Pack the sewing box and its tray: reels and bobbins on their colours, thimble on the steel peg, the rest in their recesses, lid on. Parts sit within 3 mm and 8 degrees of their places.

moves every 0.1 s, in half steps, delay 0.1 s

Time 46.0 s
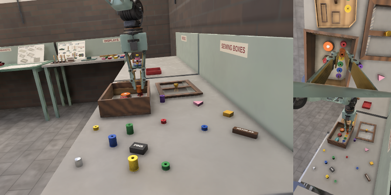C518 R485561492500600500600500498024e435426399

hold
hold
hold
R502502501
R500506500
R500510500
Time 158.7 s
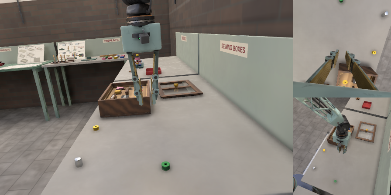C518 R497554413500600502400500502031e437380364

R515516386
R513514385
R515516386
R515516386
R515520386
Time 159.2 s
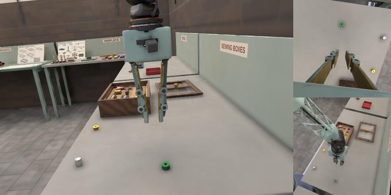C518 R501558381500600502400500502031e442377347

R515522386
R515526392
R512530404
R510532429
R506532455
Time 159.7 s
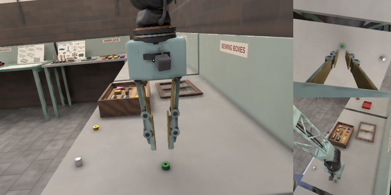C518 R505563358500600502400500502031e447377337

R504526478
R503518493
R501510498
hold
hold
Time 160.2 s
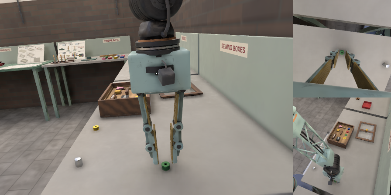C518 R505568353500600500400500502031e452380335

R502508501500500500508
R500516500
R500522500
R500522500
R500518500
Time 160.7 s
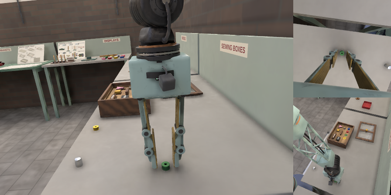C518 R505572353500600500400500502039e454381336

R500510500
R500504500
hold
hold
hold
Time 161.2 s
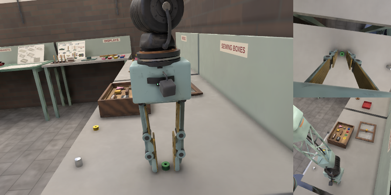C518 R505574353500600500400500502039e457383337

R500498500500500500472
hold
R500500500
hold
hold
hold
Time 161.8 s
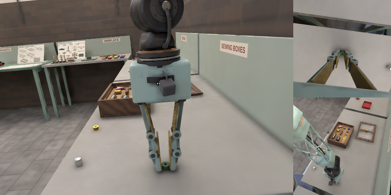C518 R505573353500600500400500502020e456383337

R500500500
R500496500
R499490502
R499478508
R497468520
R493460548
R489458579
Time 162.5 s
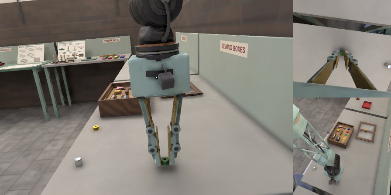C518 R505570355500600500400500502020e453380337

R487464602
R485470610
R485474614
R483476613
R485478614
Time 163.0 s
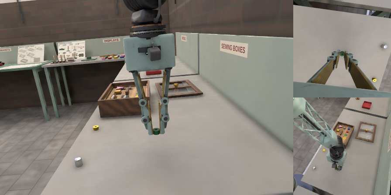C518 R501560380501600498400501502020e443378349

R485480614
R485480614
R484480616
R484480616
R484480616
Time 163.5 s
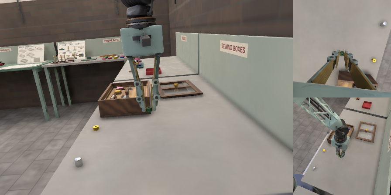C518 R497555408500600498400500502020e437380362

R485480614
R485480614
R485480614
R484482616
R484482616
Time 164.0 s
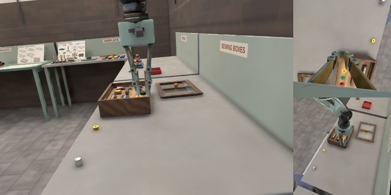C518 R491549440500600498400500502020e433385379

R484488616
R487500615
R488512611
R488534594
R491548569
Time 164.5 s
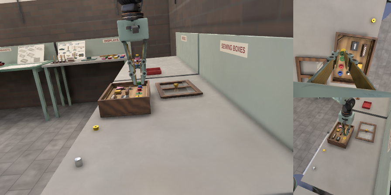C518 R487547467500600498400500502020e432392392

R495550541
R500540517504500500500
R499526502
R503514499
R500504500
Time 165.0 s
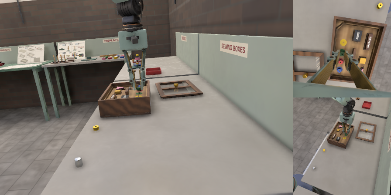C518 R486557477500600500400500502020e433399400

hold
hold
hold
hold
R500504500
R500506500
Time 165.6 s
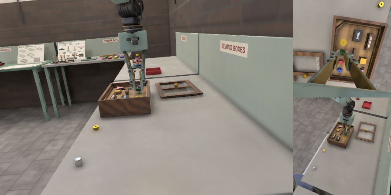C518 R486558477500600500400500502020e434399401

R500510500
R500510500
R500510500
R500508500
R500508500
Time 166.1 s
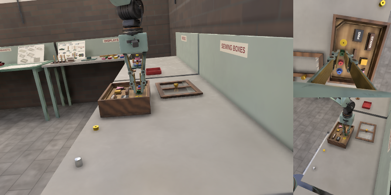C518 R486560477500600500400500502020e434400401

R501508498
R501506498
hold
hold
R500504500500500500511
hold
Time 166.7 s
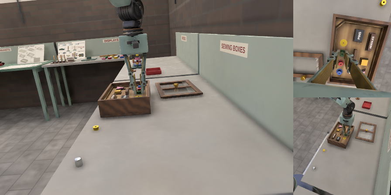C518 R486561477500600500400500502020e435401402

hold
hold
R500496500
R500494500
R498482499
